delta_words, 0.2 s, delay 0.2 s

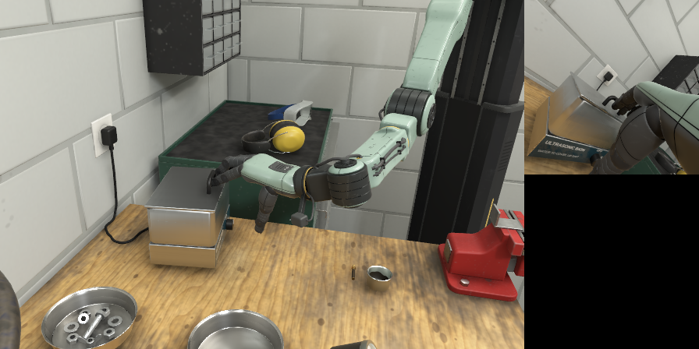R -37 433 821, -46 79 40, -69 -60 41, 115, tips 19 -13 148, 27 125 149, 5 126 150, -16 126 145. Camera 1440, 1 41 91, 100 -3 0

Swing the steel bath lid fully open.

R left 6 up 34 away 3 tipaway 3 ccw 1 tipright 6 close 1t500503501i500497501m500499500r500498500
